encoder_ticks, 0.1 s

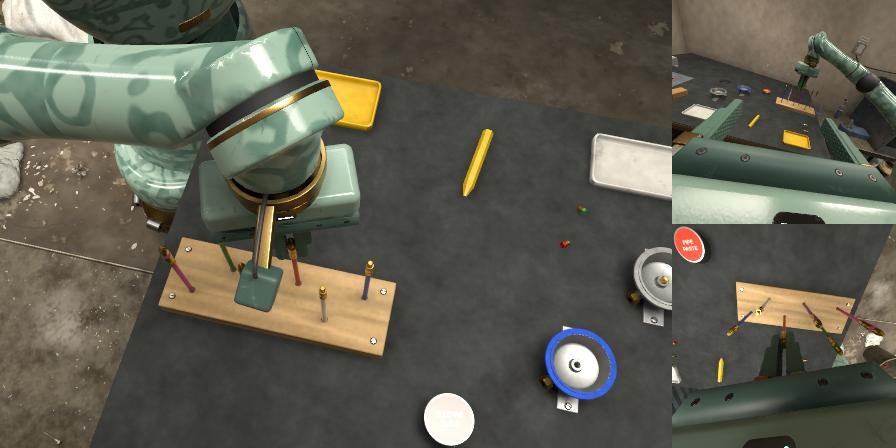R joints 133 16 -93 53 151 -130 -65, 681 -151 137, 1 1 -100, -49 -87 -1, 7. L joints -48 72 101 141 141 -35 172, 455 259 241, 67 -74 -10, -74 -67 6, 110. Torso joints 105. Camera 861 -239 627, -32 24 -92, 60 80 0
3563,2234,991,2654,3771,567,1303,7,1500,2871,3194,3653,3652,1648,4009,110,105

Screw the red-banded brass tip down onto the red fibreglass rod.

3609,2226,887,2652,3812,634,1598,5,1500,2872,3196,3653,3652,1647,4012,110,104
